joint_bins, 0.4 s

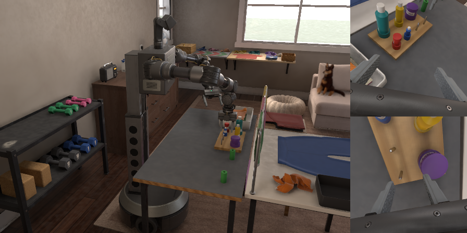R joints 94 24 -118 94 -64 2 77, 536 -209 126, 0 0 -100, 99 -14 0, 55. L joints 69 53 -99 130 -22 -23 74, 434 112 179, 32 -71 -63, -91 -41 0, 107. Torso joints 790. Base. Camera 524 -2008 906, -16 92 -36, 98 18 1

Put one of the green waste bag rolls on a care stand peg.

124 151 119 100 136 137 80 128 128 128 128 128 128 128 128 249 128 128 128 128
